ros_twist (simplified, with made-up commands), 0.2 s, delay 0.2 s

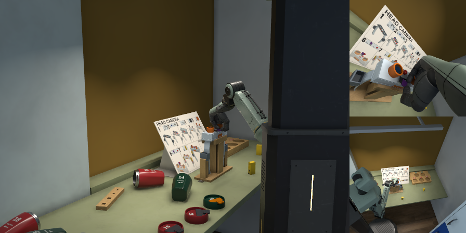R 488 212 1003, 26 -16 -95, 80 58 12, 5, tips 22 36 129, 25 67 131, 8 53 82, -14 50 73. Base. Camera -1144 350 1327, 99 5 -16, 5 -100 -1

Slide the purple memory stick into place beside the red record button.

twist: {linear: {x: -0.004, y: -0.002, z: 0.001}, angular: {x: -0.03, y: -0.01, z: -0.03}}
gripper: {position: 0.000}
thumb: {thumb_x: 0.000, thumb_y: 0.000, thumb_z: 0.000}
index: {index_x: 0.000, index_y: 0.000, index_z: 0.000}
middle: {middle_x: 0.000, middle_y: 0.000, middle_z: -0.006}
ring: {ring_x: 0.000, ring_y: 0.005, ring_z: -0.005}
cmd_vel: {linear: {x: 0.000, y: 0.000}, angular: {z: 0.00}}
